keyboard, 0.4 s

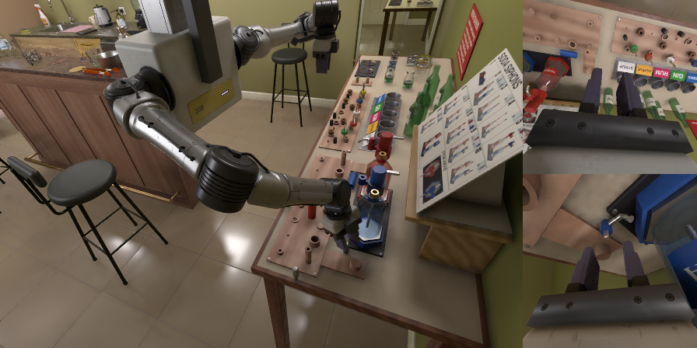R 179 696 494, 26 94 -24, 83 -9 56, 35. L 182 386 1016, 0 100 0, 41 0 91, 23. Base. Camera 751, -7 65 76, 99 10 0

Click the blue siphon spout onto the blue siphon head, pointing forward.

R> d1 f9 s3 q1
